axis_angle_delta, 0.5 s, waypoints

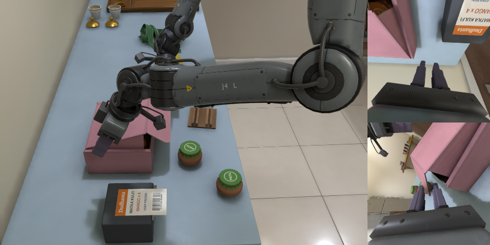R 341 4 105, -13 91 -39, 61 -23 -76, 23. L 433 285 162, 48 5 -87, -4 100 3, 20. Base. Camera 147 880 754, 12 -77 -63, -99 -16 1

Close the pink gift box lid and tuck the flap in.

right position: 0.0 0.0 0.0; gripper: 1.8
left position: 0.0 0.0 0.0
base: 0.0 0.0 0.0
